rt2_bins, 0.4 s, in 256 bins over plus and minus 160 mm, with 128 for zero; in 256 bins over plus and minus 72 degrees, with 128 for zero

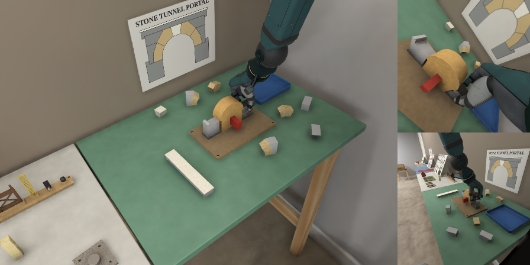R 447 -401 48, -18 -4 -98, 82 -56 -13, 11, tips 15 29 125, 15 64 126, 6 44 69. Base. Camera 360 356 655, 22 -69 -69, -97 -25 -5

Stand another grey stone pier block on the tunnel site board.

0 129 128 126 128 128 129 255 128 128 128 128 128 128 128 128 128 128 128 128
